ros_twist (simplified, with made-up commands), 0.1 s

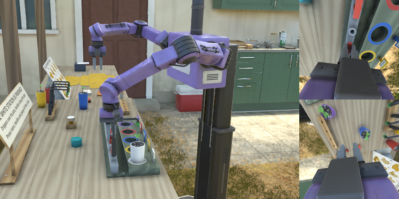R 468 -379 260, 0 0 -100, 96 -26 0, 26. L 563 227 80, 1 0 -100, -98 21 0, 12. Base. Camera 917 1480 626, -37 -89 -28, -92 38 2

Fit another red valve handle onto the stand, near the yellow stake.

right_twist: {linear: {x: 0.000, y: 0.000, z: 0.000}, angular: {x: 0.00, y: 0.00, z: 0.00}}
right_gripper: {position: 0.026}
left_twist: {linear: {x: 0.000, y: 0.000, z: 0.000}, angular: {x: 0.00, y: 0.00, z: 0.00}}
left_gripper: {position: 0.026}
cmd_vel: {linear: {x: 0.000, y: 0.000}, angular: {z: 0.00}}
